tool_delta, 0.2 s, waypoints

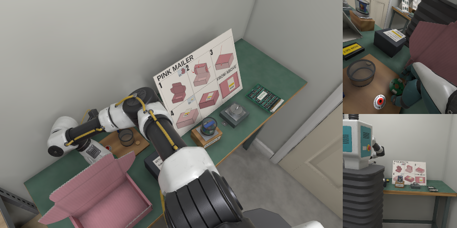R -223 880 356, 11 98 16, 79 1 -61, 36, tips 15 12 124, 15 82 125, 7 44 74, -10 40 66, -21 39 59. Base. Camera 1738, 1 84 54, 100 -1 0

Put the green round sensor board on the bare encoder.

R501500500500500500490t500507500i500493500m500500500r500499500l500500500 B501500501
